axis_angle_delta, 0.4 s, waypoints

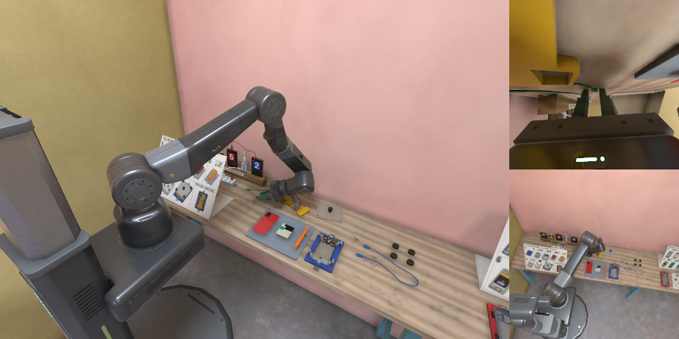R 555 -102 17, -10 81 -57, -99 -12 0, 19. Base. Camera -231 -555 711, 72 45 -52, 54 -84 2

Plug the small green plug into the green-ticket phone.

position: -0.1 0.5 -0.1
base: 0.0 0.0 0.0
